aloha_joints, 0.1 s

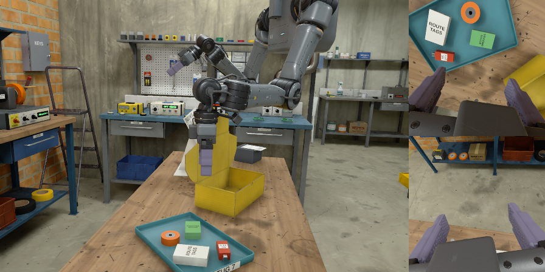R joints 8 22 -23 130 5 -84 26, 525 -181 460, 77 0 -64, 0 -100 0, 94. L joints 18 8 40 79 -38 -100 -8, 459 501 216, 0 0 -100, -9 -100 0, 94. Torso joints 713. Base. Camera 598 1374 482, -15 -97 -20, -99 15 3
[0.314, 0.138, 0.698, 1.373, -0.659, -1.739, -0.138, 1.00, 0.144, 0.378, -0.405, 2.267, 0.086, -1.463, 0.461, 1.00, 0.713, 0.000, 0.000, 0.000]

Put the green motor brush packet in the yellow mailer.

[0.309, 0.136, 0.706, 1.379, -0.662, -1.741, -0.142, 1.00, 0.142, 0.388, -0.415, 2.272, 0.089, -1.464, 0.472, 1.00, 0.713, 0.017, -0.007, -0.023]
